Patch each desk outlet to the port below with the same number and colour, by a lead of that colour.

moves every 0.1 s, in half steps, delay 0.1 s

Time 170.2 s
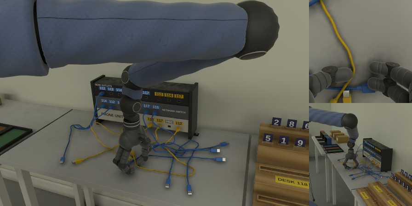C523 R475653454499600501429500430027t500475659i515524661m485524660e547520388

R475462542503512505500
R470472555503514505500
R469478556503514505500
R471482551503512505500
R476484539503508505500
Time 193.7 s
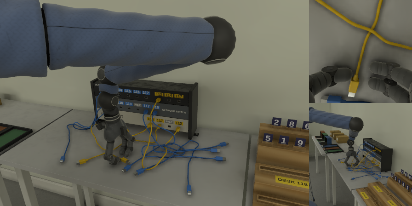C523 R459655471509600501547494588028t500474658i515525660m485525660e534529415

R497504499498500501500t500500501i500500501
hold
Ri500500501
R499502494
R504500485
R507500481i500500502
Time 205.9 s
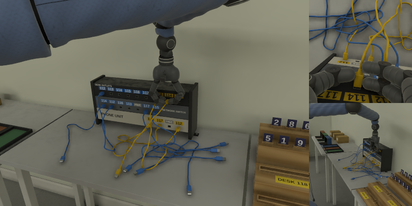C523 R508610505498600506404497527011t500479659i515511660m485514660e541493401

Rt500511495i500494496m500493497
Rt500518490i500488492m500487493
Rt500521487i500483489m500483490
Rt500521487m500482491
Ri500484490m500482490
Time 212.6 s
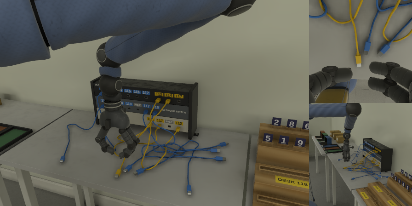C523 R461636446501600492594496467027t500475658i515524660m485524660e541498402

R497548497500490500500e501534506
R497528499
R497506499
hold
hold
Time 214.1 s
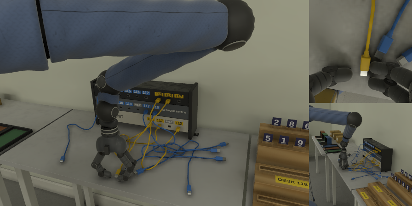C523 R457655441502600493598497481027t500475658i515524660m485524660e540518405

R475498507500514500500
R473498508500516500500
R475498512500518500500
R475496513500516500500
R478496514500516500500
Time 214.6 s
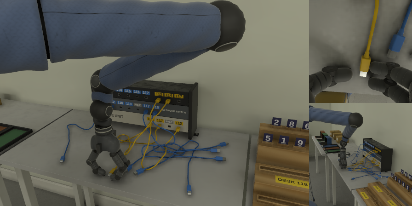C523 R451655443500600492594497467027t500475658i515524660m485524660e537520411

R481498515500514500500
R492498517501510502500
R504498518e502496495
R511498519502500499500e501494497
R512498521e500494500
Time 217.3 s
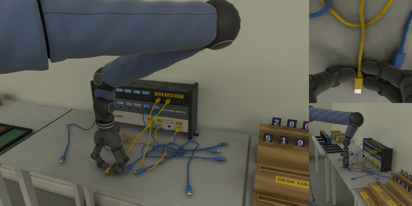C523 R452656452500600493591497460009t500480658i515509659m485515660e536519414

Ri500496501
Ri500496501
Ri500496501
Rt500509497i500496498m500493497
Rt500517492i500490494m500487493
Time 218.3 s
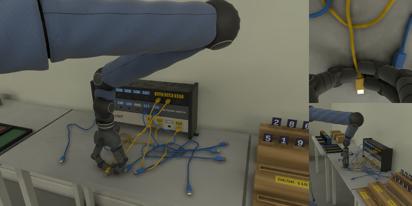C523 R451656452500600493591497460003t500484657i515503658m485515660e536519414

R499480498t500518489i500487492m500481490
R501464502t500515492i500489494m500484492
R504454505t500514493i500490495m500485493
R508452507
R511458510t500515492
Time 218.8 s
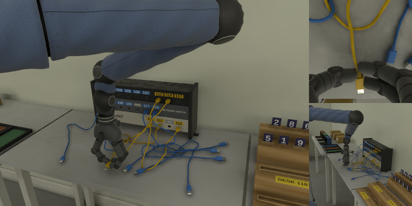C523 R452649453500600493592498460003t500483658i515503659m485515661e537516413

R508472507
hold
hold
hold
R518496505500514500500
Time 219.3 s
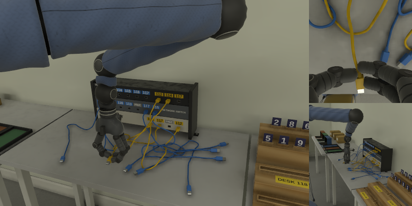C523 R454644454500600493591497460003t500484658i515504659m485515661e538512411

R540496510499530498500
R558492515499546498500
R561488518497558499500
R561480518497566499500t500517490i500488492m500482491
R556474516497572499500t500519488i500486491m500481489
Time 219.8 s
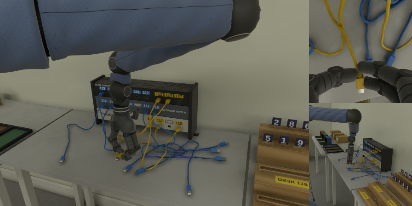C523 R466643458497600492571496429003t500484658i515504659m485515661e542512402

R551468516498574496500t500521487i500485490m500479488
R546466514498572496500e515480460
R543468513497572499500i500485490e513480461
R543468511497574499500e517488455
R541468512498574501500e514496454
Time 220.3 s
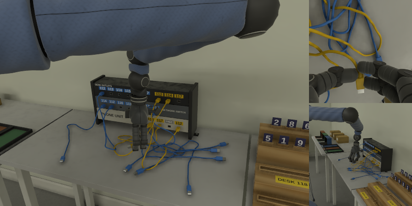C523 R480635462493599493511494401002t500484658i515503659m485515661e546509390

R541468512498572501500
R538468511496572502500
R539466513498574501500
R539468513498574501500
R537466514498572501500e509494463
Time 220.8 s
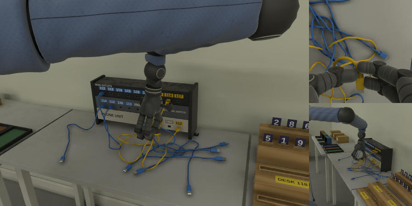C523 R491627465488599498446492416002t500484658i515503659m485515661e550508378

R535464515498572501500e508494465
R536462516499574503500e508496461
R535464515499574503500e507498464
R534460517501574502500
R534456522501574502500
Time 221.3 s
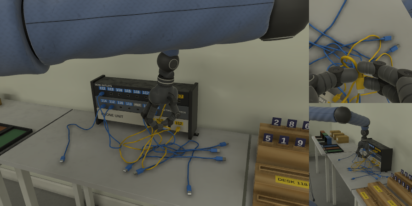C523 R501618470487599505406489468002t500484658i515503659m485515661e552507369

R534456526501572502500
R535456537501572502500
R530458546501568502500e497486512
R523472549500558500500e497492523
R521488554502546499500e493498536
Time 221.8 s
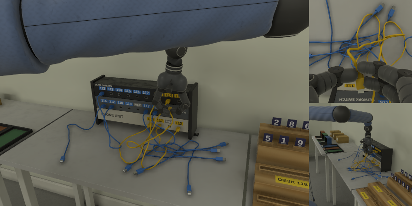C523 R510608480490599514406487531002t500484658i515503659m485515661e552505366

R522510558502526499500
R524518562
R520514553
R512508536
R504500518t500519488i500486491m500480489
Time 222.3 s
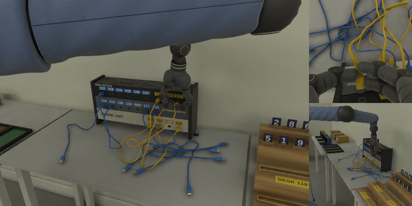C523 R517611494492599515412486546002t500484658i515503659m485515661e550505377

R500496504t500516491i500488493m500482491
Rt500512493i500491495m500486493
Rt500509496i500493497m500488495
R497496499498500501500
R497496503490498507500t500510495i500493496
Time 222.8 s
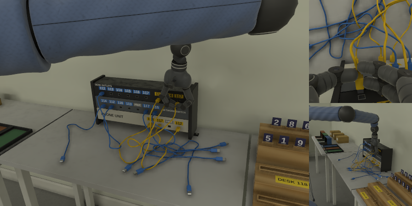C523 R517611496493599515412486545002t500484658i515503660m485515661e549506379

R499494507482496513500e486482551
R499494507485496511500t500512493i500491494m500487493
Rt500514492i500490493m500485492
R497498497
Rt500512494i500492495m500487494
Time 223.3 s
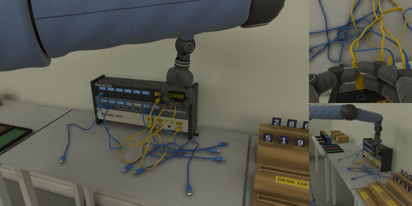C523 R517611497485599506412484545002t500484659i515503660m485514662e547503386

R497496499499500498500t500510494m500488494
hold
hold
hold
hold
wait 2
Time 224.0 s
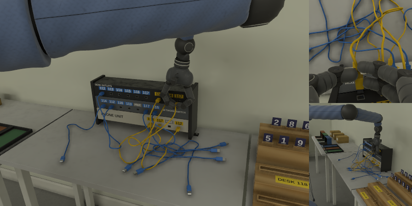C523 R517611497486599506412485545002t500484659i515503660m485514662e547503387

R496496502501500497500
R497496503503500497500
R499496507t500512493m500487493
R501498506t500511494m500488494
R501498506t500513493i500491494m500486493
R500498504t500512493m500487493
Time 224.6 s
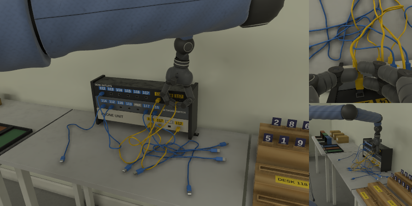C523 R517611498487599507412485544002t500484659i515503660m485514662e547503387

R500500504t500514492i500490494m500485492
R501500506t500516490i500488492m500484491
R502498508t500518489i500487491m500482490
R503500512501500497500t500520488i500485490m500480489
R504500514501498493500t500521486i500484489m500479487
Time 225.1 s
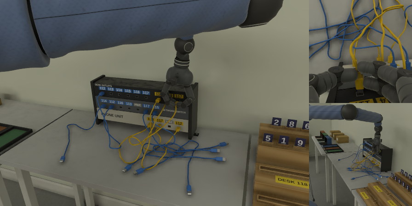C523 R518611499487599507412485544002t500485658i515503660m485514661e547503388

R506500517502496490500
hold
hold
hold
hold
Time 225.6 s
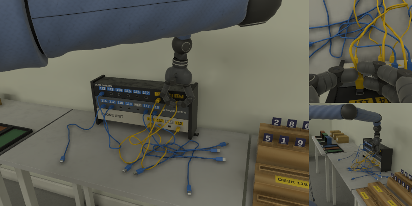C523 R518611499491599509410488543001t500485658i515502659m485514661e547503388

R501500506
R497498497
R492496488499500498500e502494490
R491494480
R487492473
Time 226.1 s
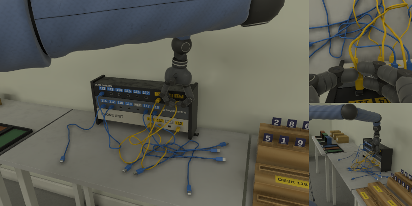C523 R517611498491599509411488543001t500485658i515502659m485514661e547502387

R487490471
Rt500518489i500487491m500481489
R497496493t500515492i500489494m500484492
R497498499t500511494i500492495m500487493
Rt500510495i500493496m500488494
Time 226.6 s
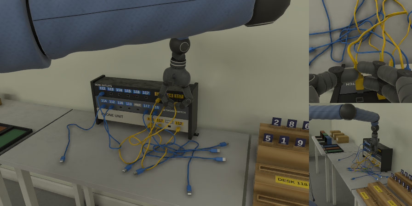C523 R516610494492599509410489543001t500485658i515503660m485514661e548502383

hold
hold
hold
hold
hold
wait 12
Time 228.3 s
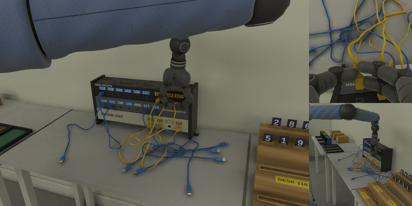C523 R516610494492599509410489543002t500484659i515503660m485514662e548502383

hold
hold
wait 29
R490474492
R477454484e501472488
R452456467t500512493i500491494m500487493e502464481
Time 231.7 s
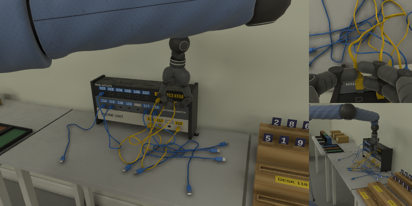C523 R515607493492599509411489543002t500484659i515503660m485514662e548502382

R426474455501500497500t500511494e501476484
R403502461t500513493m500486493e499498503
R390522480499502498500t500515491i500489492m500484491e493506532
R384524507499502498500t500517489i500487491m500483490e482508566
R384516525t500519488i500486490m500481489e475504580
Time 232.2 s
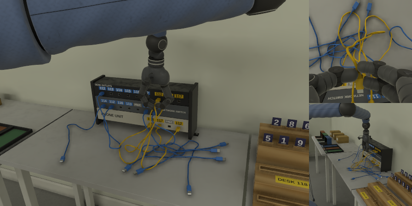C523 R493606485494599510411490544002t500485658i515503660m485514661e548496383

R386508539501500497500t500518489e467500592
R392504547t500515492i500489493m500484492e462496594
R415508563502502499500t500511494i500491495m500487493
R445514576t500510495i500492496m500488494
R484510580t500511494i500492495m500487494
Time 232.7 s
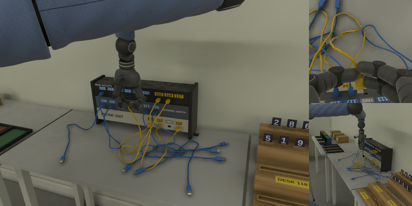C523 R467610499496599510411492545002t500485658i515503660m485514662e538496408

R512504574502500499500t500514492i500490493m500485492
R521500556502500499500t500516491i500488492m500483491e484500527
R515498537t500518489i500486491m500481490
R507496519t500519487i500485489m500480488
Rt500517489i500487491m500482490
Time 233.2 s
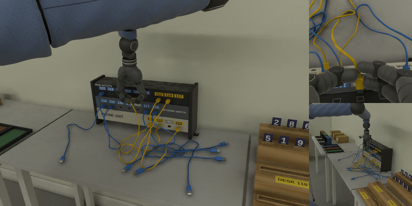C523 R470611514496599510411492545001t500485658i515503660m485514662e532496419

Rt500513492i500490493m500485492
Rt500510495i500492496m500488494
hold
Ri500492495
hold
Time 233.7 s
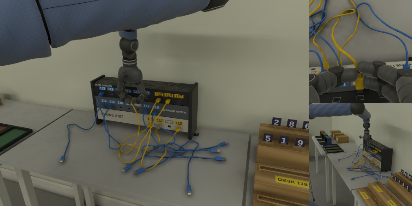C523 R470611515496599511411492545002t500484659i515503661m485514662e532496420

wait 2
R501498502500500496500
R503500505501500493500
R502500508
R499498507
R498496505
R500496504
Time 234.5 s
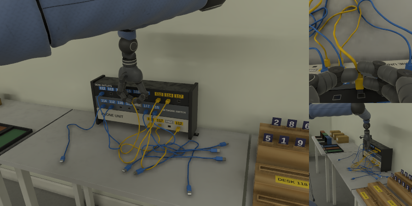C523 R471612516499599511411494545002t500484659i515503661m485514662e531496421

R500496504
R500496504t500512493i500491494m500487493
R502496508t500514492i500490493m500485492
R502498510t500516490i500488492m500483491
R504498514502498499500t500518489i500486491m500481490
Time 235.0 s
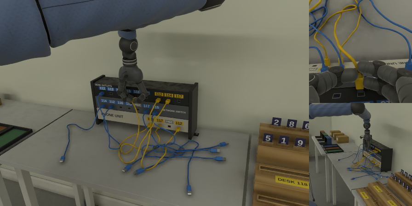C523 R471612517499599511411494545002t500485659i515503660m485514662e530496422

R506498517502496499500t500520487i500485489m500480488
Rt500521486i500483488m500478487
hold
Ri500484489
hold
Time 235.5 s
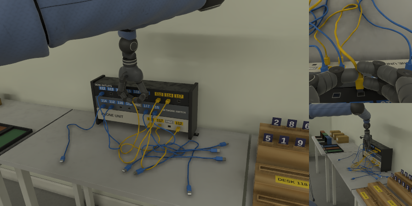C523 R471612517500599512410495544001t500485658i515502659m485514662e530497422

R503496516
R502496510
R499496503
R496496495
R493496490
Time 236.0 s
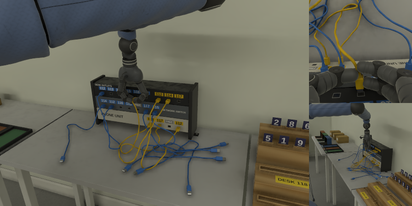C523 R471612517500599512410494544001t500485658i515503659m485514662e530497421

R493496490
Rt500518489i500486491m500481489
Rt500515491i500489493m500484491
Rt500512494i500491495m500486493
R497496499t500510495i500493496m500488494
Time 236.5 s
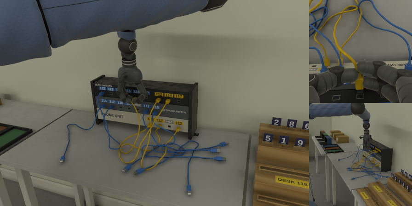C523 R471612516499599512410494543001t500485658i515503660m485514662e531497421

R498494501
R497490503500502500500
R498490505
R500494504
R500496504
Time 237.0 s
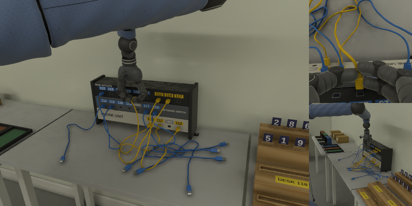C523 R471611516499599512410494544002t500484659i515503660m485514662e531496421

R500498504
R501498506
R501498506499498498500
Rt500513492i500490493m500486492
R500498504500498500500t500515491i500489492m500484491
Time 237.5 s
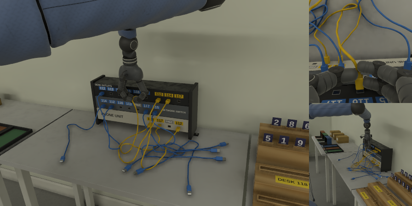C523 R471611518500599511410495544002t500484659i515503660m485514662e530496422

Rt500517489i500487491m500483490
Rt500519488i500486490m500481489
Rt500522486i500483488m500479487
R499496503500498500500
R501496506t500521486
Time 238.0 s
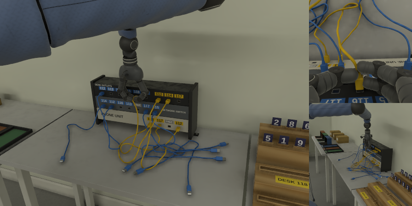C523 R471611518499599511410495543001t500485658i515503660m485514661e530496422

R502496510500496500500i500484489
R503498512500496500500
R505498515e492494510
R504496518500498500500e493498510
R504496518e493502510
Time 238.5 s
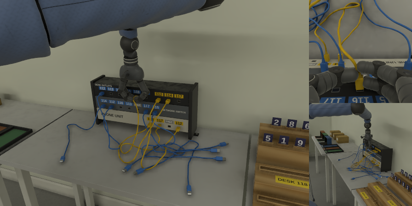C523 R472611519499599511409495541001t500485658i515502660m485514661e530496423

R505496520
R506496522
R506496523
R507494525
R509494529
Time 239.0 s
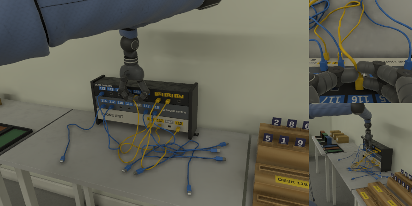C523 R472611520499599511409495540001t500485658i515502660m485514661e529496423

hold
hold
hold
R503494512
R498494501
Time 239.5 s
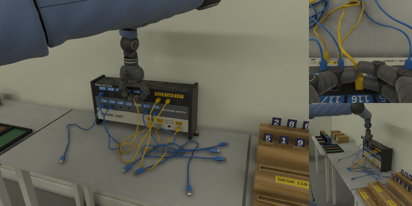C523 R472611520499599512409495541001t500485658i515502660m485514661e529496423

R498494496
hold
R497492497
hold
R497494499
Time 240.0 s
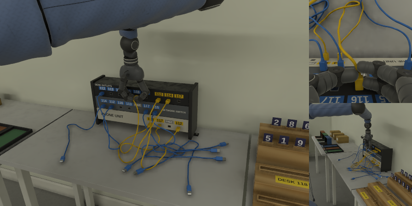C523 R472611520499599512409494540000t500485658i515503660m485513661e530496422

hold
hold
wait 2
Rt500514491i500492493m500486492
Rt500502497i500507498m500498496
Rt500493501i500518500m500507499
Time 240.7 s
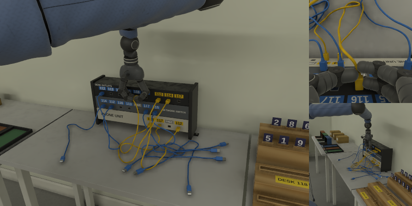C523 R472611520499599511409495540001t500485658i515503660m485514661e530496422

Rt500491502i500518500m500508499
R498494501t500491502i500514501m500508500
Rt500496500i500506501m500504500
Ri500501500m500501500
Rt500501499
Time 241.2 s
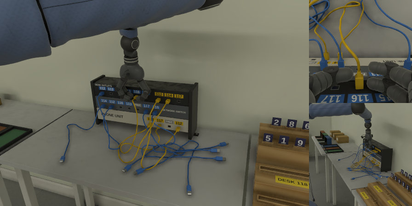C523 R472611520499599511408494540024t500476659i515523660m485523660e530496422

R500498500496494502500
R501498502495488503500t500506500i500496500m500496500
R499498503t500505500i500495500m500495500
R498496501498498501500i500495500m500495500
R497496499t500499500i500495500m500495500
